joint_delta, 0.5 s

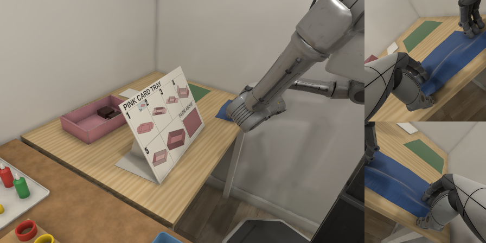R joints -6 24 -20 102 13 -47 11, 506 -291 18, 6 2 -100, 97 23 6, 40, tips 14 23 135, 25 79 135, 6 79 135, -11 79 131. L joints 27 3 -84 80 -14 -82 98, 458 -113 18, 6 0 -100, -100 -8 -6, 40, tips 14 -23 134, 25 -79 135, 7 -79 135, -12 -79 131. Torso joints 940. Base. Camera -43 835 630, 57 -62 -54, -70 -71 7

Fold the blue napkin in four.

R500500500498500503499488t501507500i500495500m500495500r500495500 L500499500498500501501490t501495500i500505500m500505500r500505500 B500500500
